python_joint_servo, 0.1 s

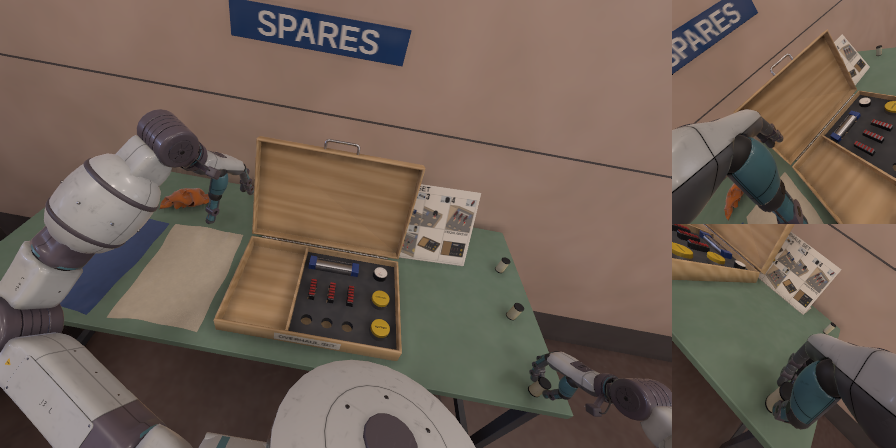R joints 99 113 -72 123 99 -41 -7, 504 -567 59, 0 0 -100, 96 27 0, 24, tips 21 34 154, 30 78 155, 6 79 154. L joints 134 69 -57 105 92 -92 18, 681 378 382, 1 0 -100, -94 33 -1, 119, tips 21 14 152, 30 -130 154, 6 -130 154. Torso joints 277. Base. Camera 62 102 928, 74 0 -67, 11 -98 13
right.servo_j([1.724, 1.976, -1.251, 2.144, 1.734, -0.719, -0.125])
right.gripper.move(0.024)
right.move_thumb(0.021, 0.034, 0.154)
right.move_index(0.030, 0.078, 0.155)
right.move_middle(0.006, 0.079, 0.154)
left.servo_j([2.333, 1.198, -1.000, 1.836, 1.600, -1.602, 0.318])
left.gripper.move(0.119)
left.move_thumb(0.021, 0.014, 0.152)
left.move_index(0.030, -0.130, 0.154)
left.move_middle(0.006, -0.130, 0.154)
torso.move(0.277)
base.move(0.000, 0.000, 0.000)

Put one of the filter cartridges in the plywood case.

right.servo_j([1.739, 1.980, -1.227, 2.146, 1.747, -0.753, -0.120])
right.gripper.move(0.009)
right.move_thumb(0.023, 0.044, 0.152)
right.move_index(0.029, 0.070, 0.153)
right.move_middle(0.006, 0.076, 0.153)
left.move_thumb(0.022, 0.014, 0.152)
